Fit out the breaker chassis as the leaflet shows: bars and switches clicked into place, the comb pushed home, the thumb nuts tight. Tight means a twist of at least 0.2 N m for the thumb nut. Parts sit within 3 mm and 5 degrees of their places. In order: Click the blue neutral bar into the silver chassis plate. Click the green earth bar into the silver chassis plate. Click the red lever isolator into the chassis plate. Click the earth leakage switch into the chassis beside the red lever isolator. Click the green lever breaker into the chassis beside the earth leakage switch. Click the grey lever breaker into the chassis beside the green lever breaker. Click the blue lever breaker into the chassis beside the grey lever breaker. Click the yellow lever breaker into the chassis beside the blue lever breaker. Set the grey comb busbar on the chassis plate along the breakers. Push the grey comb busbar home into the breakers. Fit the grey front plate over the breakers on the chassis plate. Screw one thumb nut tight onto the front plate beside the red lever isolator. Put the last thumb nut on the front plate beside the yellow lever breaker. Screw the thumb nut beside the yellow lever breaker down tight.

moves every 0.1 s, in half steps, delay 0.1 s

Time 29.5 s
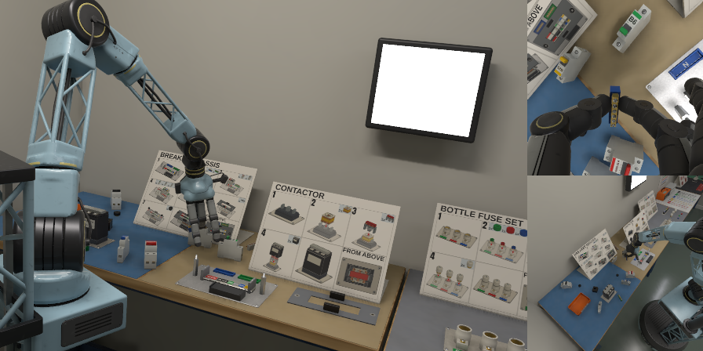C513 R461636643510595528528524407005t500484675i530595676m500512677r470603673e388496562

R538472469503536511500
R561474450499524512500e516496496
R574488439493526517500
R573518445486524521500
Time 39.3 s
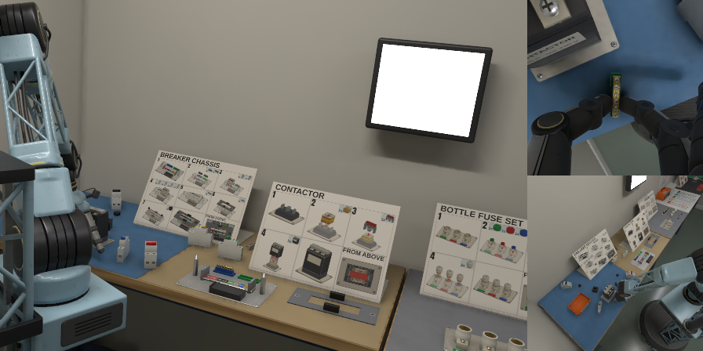C513 R367660635515599507568495427005t500485674i530609670m500514677r470607670e357502558

R565426489513514506500r500492504
R587428486518518509500
R593436484518520509500
R598444483518522509500r500496502
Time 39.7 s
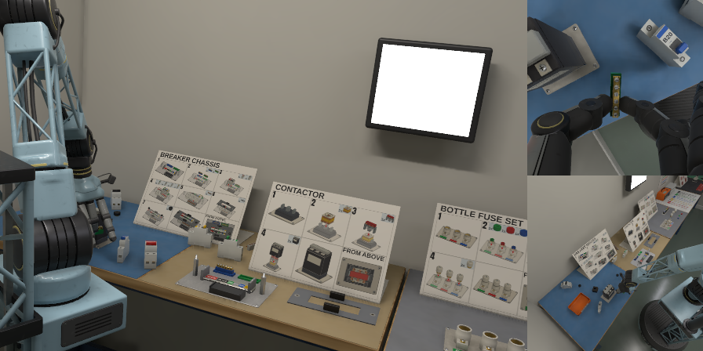C513 R380645633511598516560506420005t500485674i530607671m500514677r470598675e369492545

R600448484516522509500
R602454482514524508500
R604460483514524508500
R606468485512524508500
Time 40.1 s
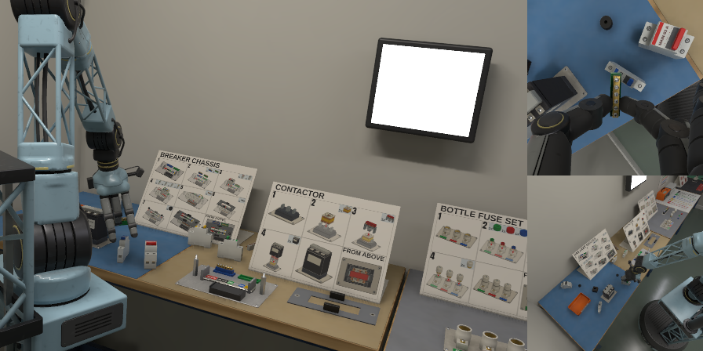C513 R398636630508597525548518414005t500485674i530607671m500514677r470595676e385486532

R610476484511524505500
R610486484507526504500
R610494484505526504500
R610504484502526501500
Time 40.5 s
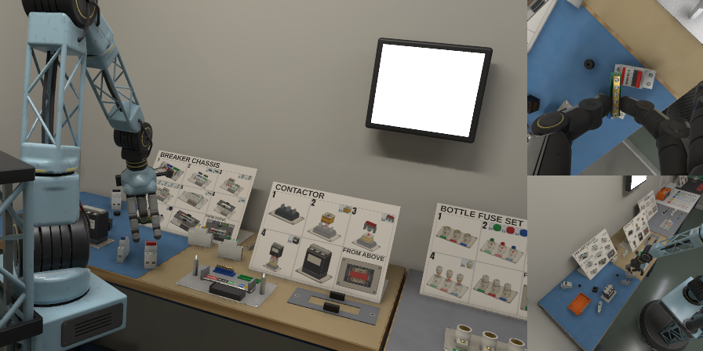C513 R423630626508595531529528408005t500485674i530607671m500514677r470595677e394483525

R612512485500526500500
R609518486498528499500
R609522486498528499500
R608524486496526501500
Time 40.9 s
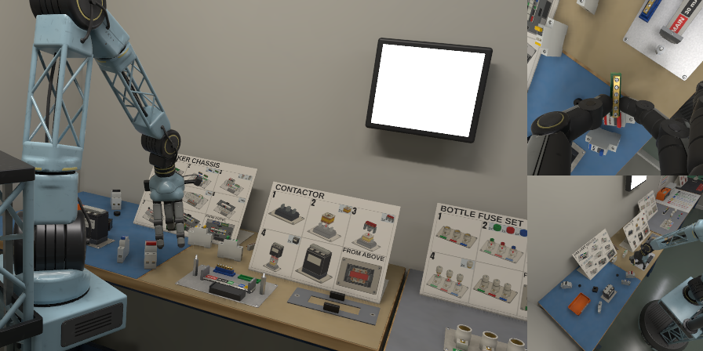C513 R445633623513595529511528405005t500485674i530607671m500514677r470595677e396484530

R607526488491526502500
R609530488487526503500
R606532490485526502500
R607534488482528504500
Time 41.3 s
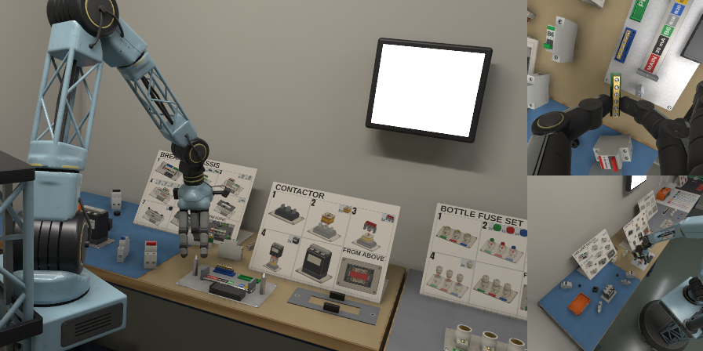C513 R467638620515597520492521403005t500485674i530607671m500514677r470595677e399489545

R605538489478528504500e516556618
R600540490476526504500e521566622
R595542493477524502500e526572617
R586540490479522501500
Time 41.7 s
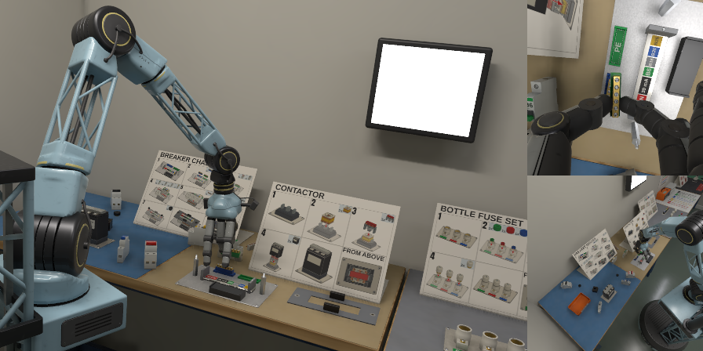C513 R489646618514599502473506404005t500485674i530607671m500514677r470595677e403500569

R571538492483518502500
R547534496488512499500
R526528497494506498500
R509516496
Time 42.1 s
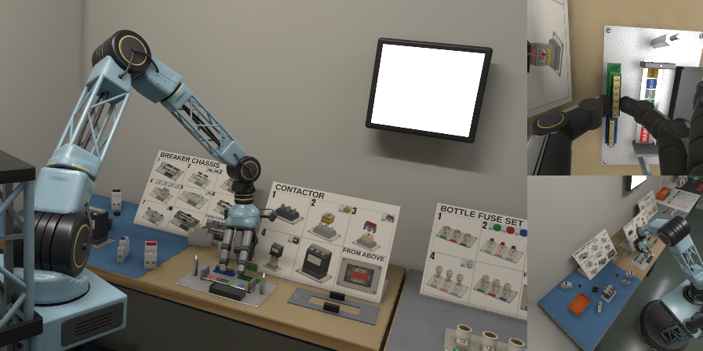C513 R501654616512599489462494407005t500485674i530607671m500514677r470595677e410513586

hold
R500500500
hold
hold
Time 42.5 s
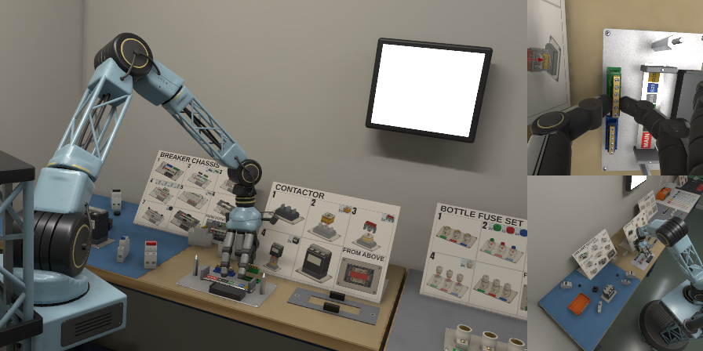C513 R502656616512599489462495408005t500485674i530607671m500514677r470595677e411514588

hold
R499514502496502499500
R501526502495502496500
R501530502
R500520500
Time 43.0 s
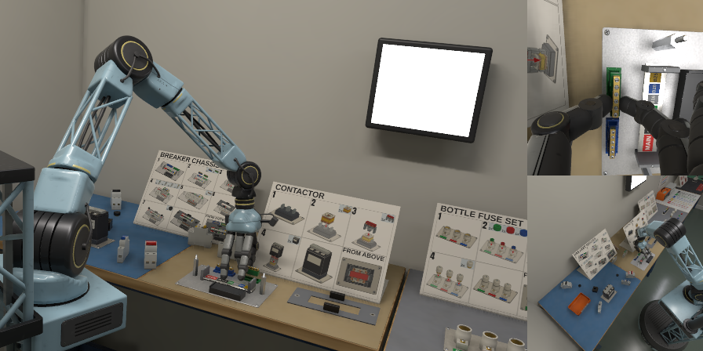C513 R502658616513598488461493408005t500485674i530607671m500514677r470595677e410517590

R501514498
R499512502
R500510500
R501510498
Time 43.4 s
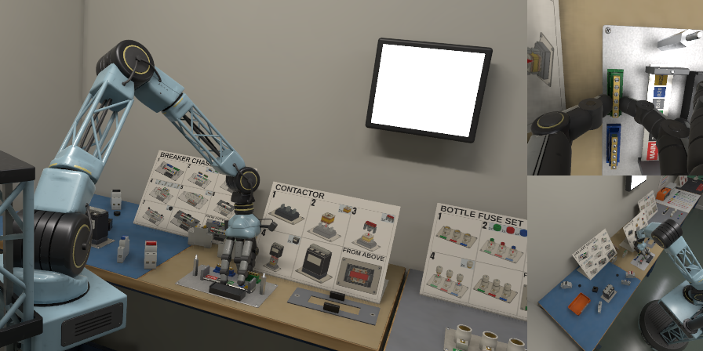C513 R502662616514598487461493408005t500485674i530607671m500514677r470595677e411519592

R501512498
R501514498
R501516498
R501518498
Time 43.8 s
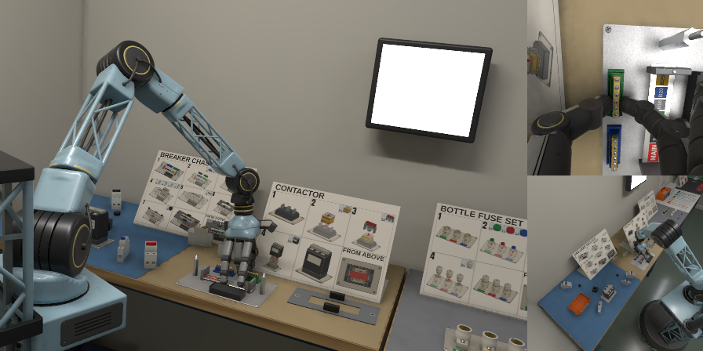C513 R502663616514598487461493408005t500485674i530607671m500514677r470595677e411519593

hold
hold
R502520499
R502524499
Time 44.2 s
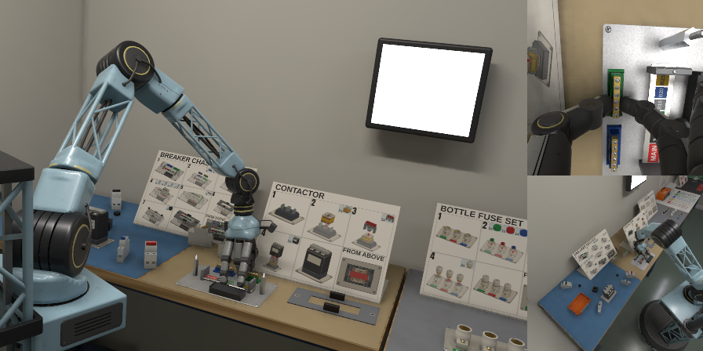C513 R502663616514598487461493408005t500486674i530607671m500514677r470595677e411519593

R502524499
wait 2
R501512498t500516492i500501500m500473487
R501502498t500499500m500499500
R500498500m500500501
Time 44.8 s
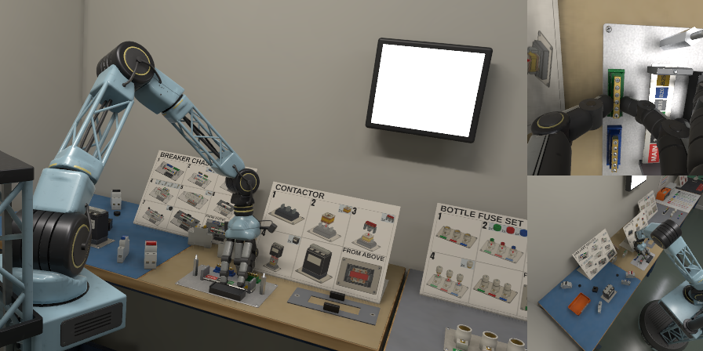C513 R502663616514598487461493408005t500486674i530607671m500515677r470595677e411519593

R500498500i500501500
R502494501t500500499i500498502m500500499
R501486498m500500499
R498466499t500495500i500501500m500504499r500502499
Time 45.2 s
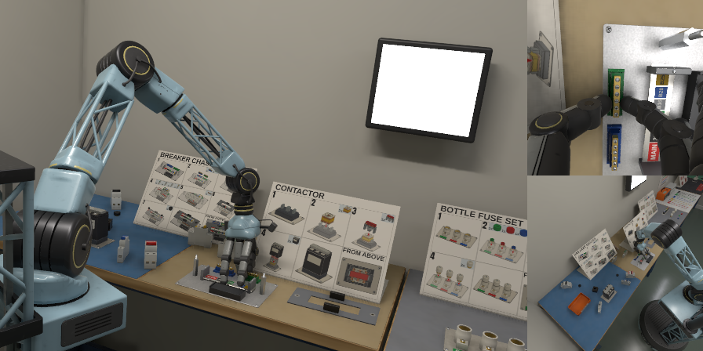C513 R502662616514598487461493408010t500484674i530608670m500517678r470595677e411519592

R489444501501498502500t500490501i500508494m500509500r500516491
R459434505505490505500t500486502i500511492m500512501r500517491
R428438507510482509500t500485502i500510492m500513501r500517490
R404448511513478512500t500485501i500512491m500513501r500515489
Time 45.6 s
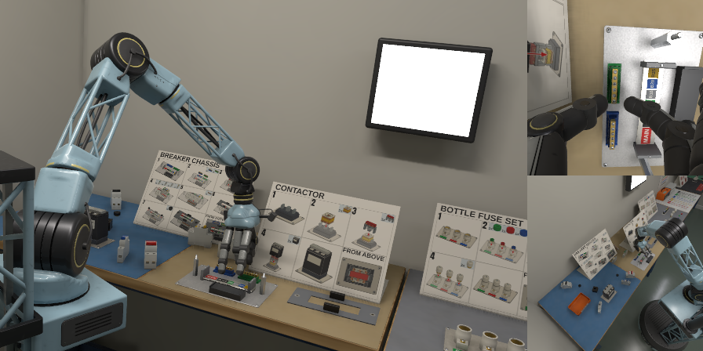C513 R499653617512599489464494407024t500477675i530611668m500524677r470606671e408513586

R397456511513476514500t500485501i500510492m500513501r500511491
R395464513510476517500t500486500m500513500r500510492
R392468514508474517500t500486500m500513500r500506495
R392474516505474518500t500487500i500501499m500512500
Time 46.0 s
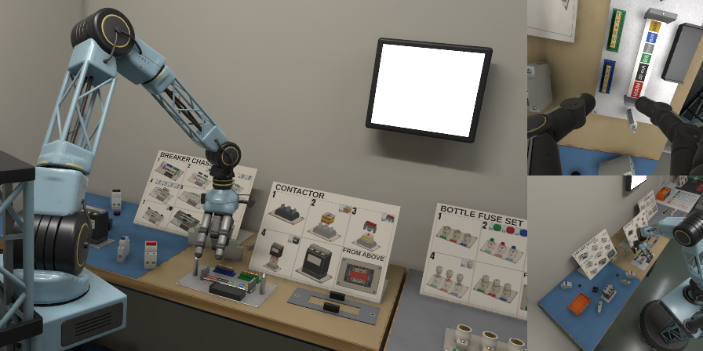C513 R481644619506600498478500402051t500462676i530623659m500537678r470620661e402500569

R392478516503474519500t500489500m500510500
R392486516499474525500r500502498
R391492518499474527500
R393498519496474530500i500502498
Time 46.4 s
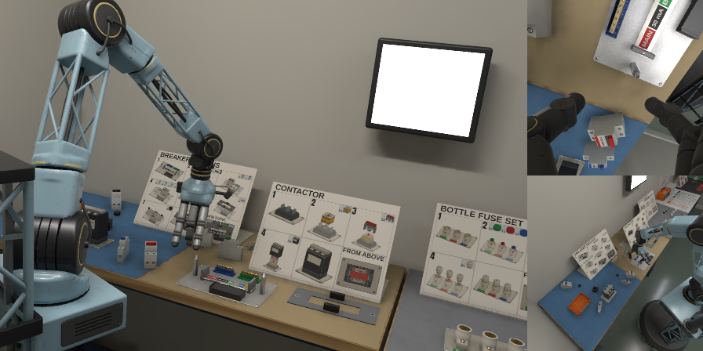C513 R459638622494600502496501400078t500449676i530623658m500550678r470622660e400494559

R400500516495476532500
R417504515494480529500
R435506511495484526500
R454506510497488520500
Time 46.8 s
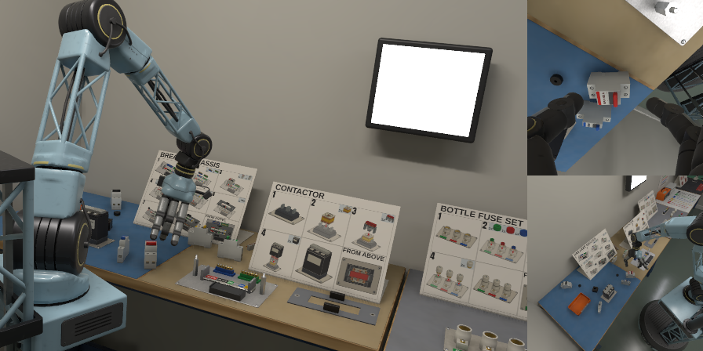C513 R435638626473596496515500401082t500446676i530623659m500552678r470622659e400495560

R469506508498492514500
R485502502498496508500
hold
hold
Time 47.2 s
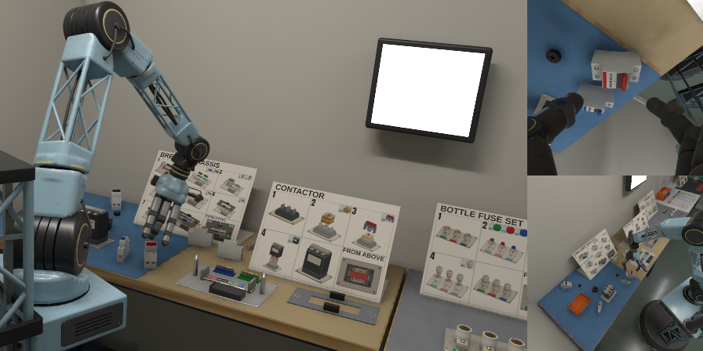C513 R428639627464593492522499402082t500446676i530623659m500552678r470622659e401497564

R500502500
hold
hold
R502520499t500504500i500502498m500497500r500502498
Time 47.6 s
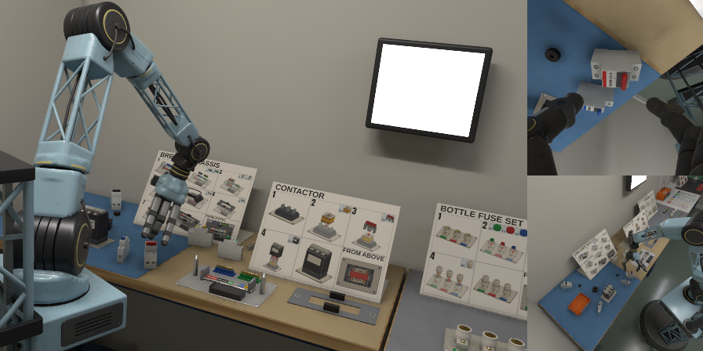C513 R427639627464593491522499402082t500446676i530623659m500552678r470622659e401497564

R502542499501500502500t500507500m500493500
R500554500t500510500m500490500
R500550500t500512500m500488500
R500536500t500512500m500488500r500503497
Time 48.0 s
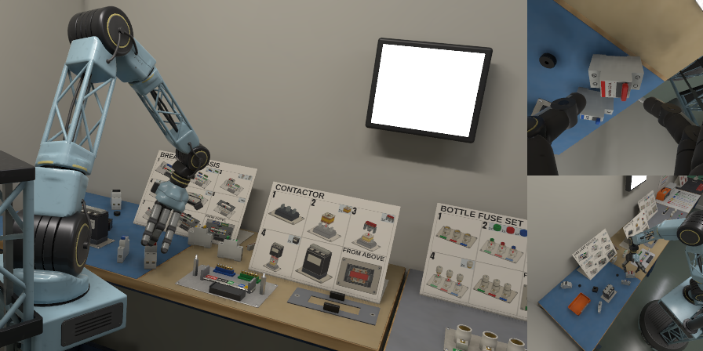C513 R428645627463592492522500402072t500451676i530622659m500546678r470622660e402499569

R500524500t500512500m500488500
R500512500t500512500m500488500
R500506500t500501500m500498500
Rt500510498i500501499m500485496r500502498
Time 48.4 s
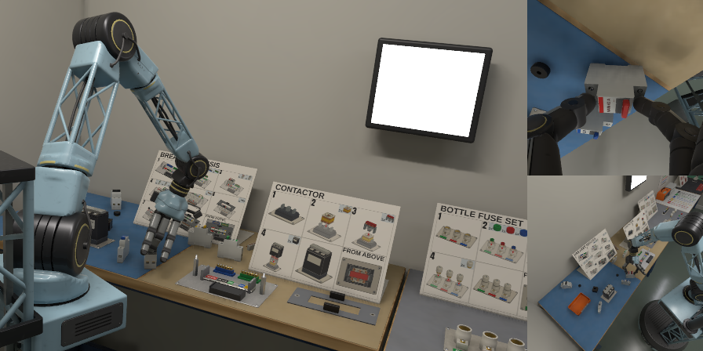C513 R427651627463592492522500402049t500463676i530622660m500534678r470621660e403502572

Rt500522493i500498502m500466487r500499501
Rt500535486i500495504m500449474r500496503
Rt500535485i500492506m500449473r500493505
Rt500536484i500492506m500448472r500492506
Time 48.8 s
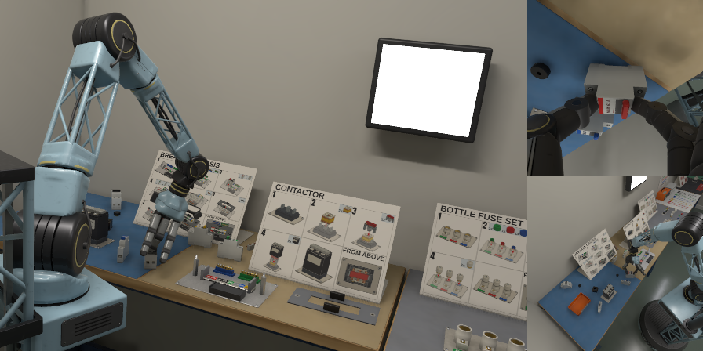C513 R427652627463592492522500402038t500468675i530617663m500529677r470618663e403502573

Rt500531488i500493505m500454478r500492506
Rt500526491i500496503m500461483r500492505
Rr500492505
R501494498t500531488i500501499m500454478r500495503
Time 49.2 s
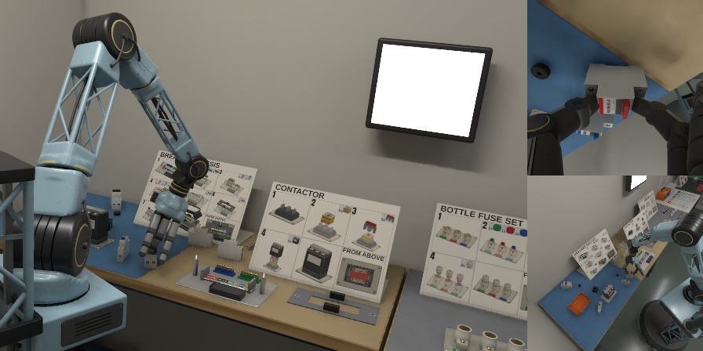C513 R427652627463592492522500402038t500468675i530606671m500529677r470608670e403502573

R503472497t500534486m500450474r500494503
R512446495501504498500t500536485m500448472
R542436482503514497500i500498501
R572438470504524495500i500496502r500496502
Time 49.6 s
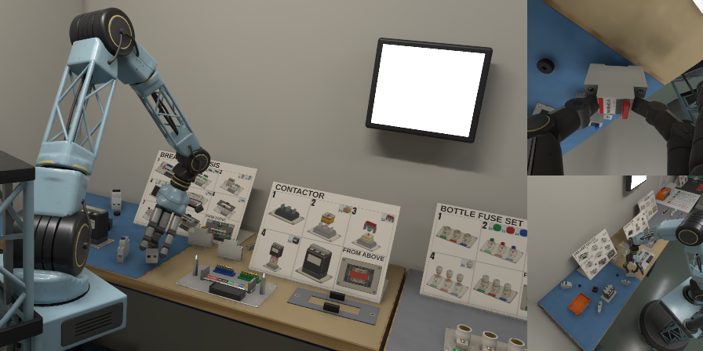C513 R429645627464593493520500402038t500468675i530607671m500529677r470601674e403500569

R591440463504530495500
R591436463502532494500i500496502r500496502
R586432465501530496500i500496502e509480451
R584430467501528498500
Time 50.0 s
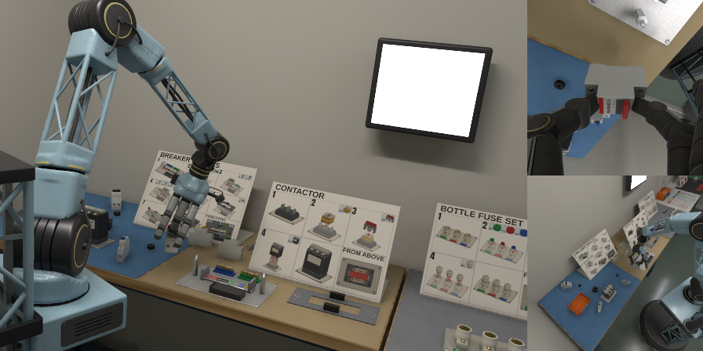C513 R447632620467594503498502400038t500468675i530602673m500529677r470597676e406493557

R589450464500528500500i500496502r500498500
R595478462499530502500
R592524465498530506500
R583558471498526506500i500497501
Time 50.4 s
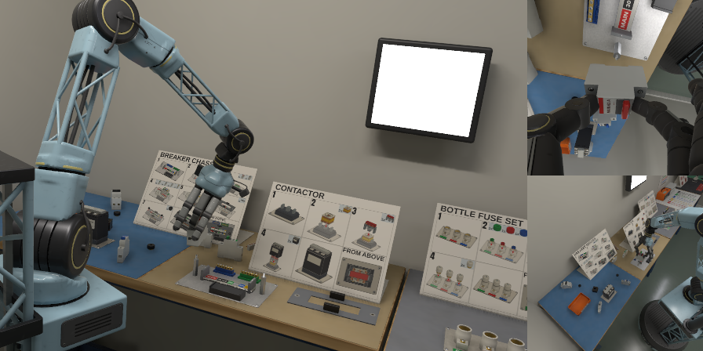C513 R465624613467594510478502403038t500468675i530599675m500529677r470595676e410491551

R565572476499520504500
R546566482499514504500
R530548488499510502500i500498501
R521534493498506499500
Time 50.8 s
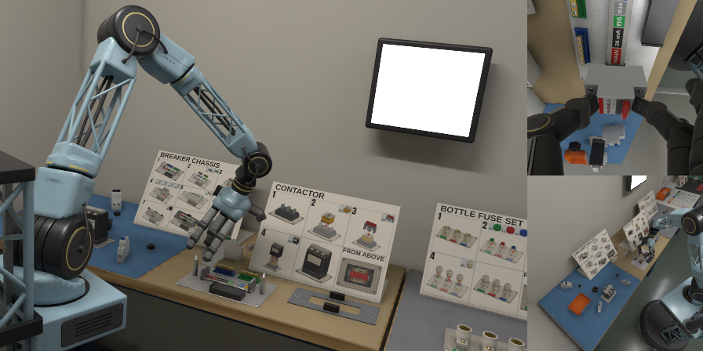C513 R478638608465593513465500406038t500468675i530596676m500529677r470595676e420498562

R510516494498504499500
hold
hold
hold
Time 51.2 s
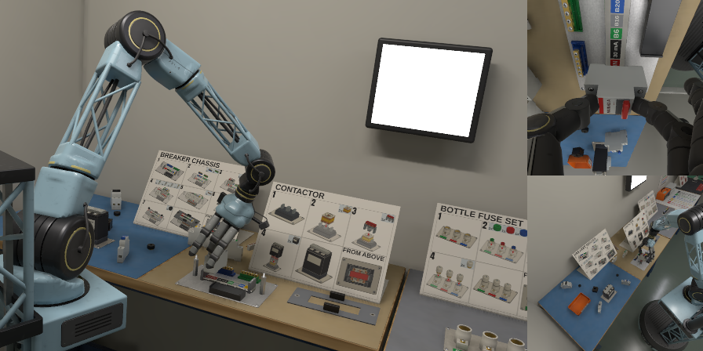C513 R480641607465593514462499407038t500468675i530594677m500529677r470595676e423500566

hold
R492506506502498499500
R487516509
R488524507
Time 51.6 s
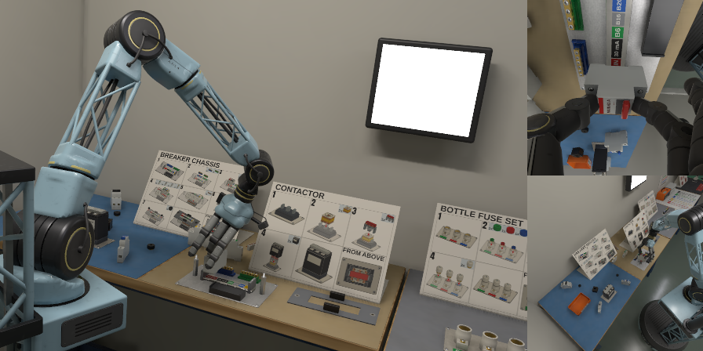C513 R479642608465593514463501407038t500468675i530594677m500529677r470595676e422500565

R495528503
R499526502
R500522500
R498518499
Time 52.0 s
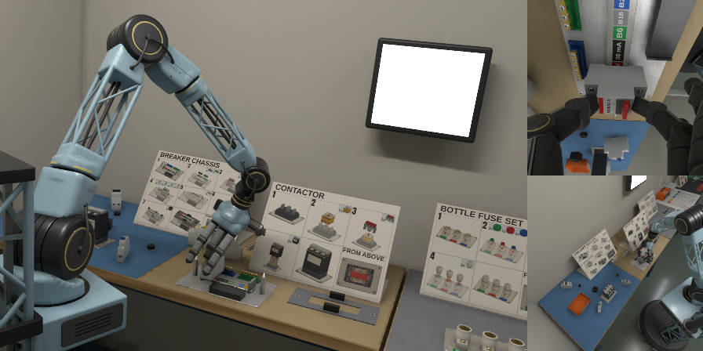C513 R477647609465593514463500407038t500468675i530594677m500529677r470595676e423502568

R500514500
R500512500
R500510500
R498514501
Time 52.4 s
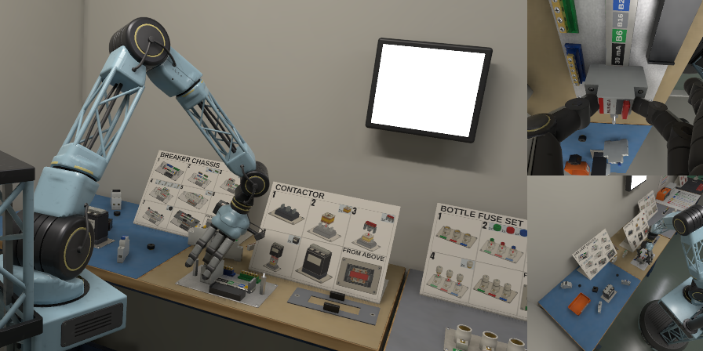C513 R477650609465593514463500407038t500469675i530594677m500529677r470595676e425504570

R498520501
R498522501
R497524503
hold
hold
